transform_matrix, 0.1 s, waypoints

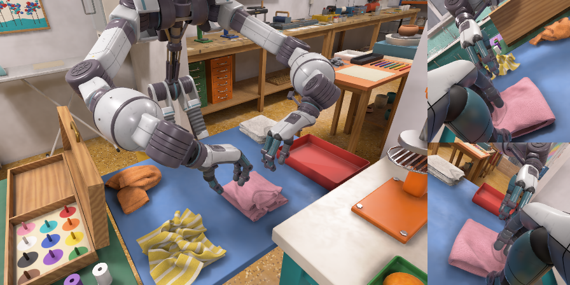R 833 -285 106, 0 20 -98, 8 98 20, 40, tips 21 28 153, 30 88 155, 6 88 154. L 834 -102 102, 1 -21 -98, -10 97 -21, 40, tips 21 -28 153, 30 -88 154, 6 -88 155. Base. Camera 1302 -621 585, -73 46 -51, 55 83 -5
right matrix: -0.997 0.078 0.004 0.833 0.077 0.976 0.202 -0.285 0.011 0.202 -0.979 0.106; gripper: 0.040; thumb: 0.021 0.028 0.153; index: 0.030 0.088 0.155; middle: 0.006 0.088 0.154
left matrix: -0.995 -0.102 0.008 0.834 -0.101 0.972 -0.214 -0.102 0.013 -0.214 -0.977 0.102; gripper: 0.040; thumb: 0.021 -0.028 0.153; index: 0.030 -0.088 0.154; middle: 0.006 -0.088 0.155
base: 0.000 0.000 0.000

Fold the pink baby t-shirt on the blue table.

right matrix: -1.000 0.013 0.001 0.825 0.013 0.964 0.265 -0.265 0.002 0.265 -0.964 0.076; gripper: 0.039; thumb: 0.021 0.029 0.153
left matrix: -1.000 -0.006 -0.009 0.824 -0.004 0.965 -0.260 -0.122 0.010 -0.260 -0.965 0.071; gripper: 0.039; thumb: 0.021 -0.029 0.153; index: 0.030 -0.088 0.155
base: 0.000 0.000 0.001
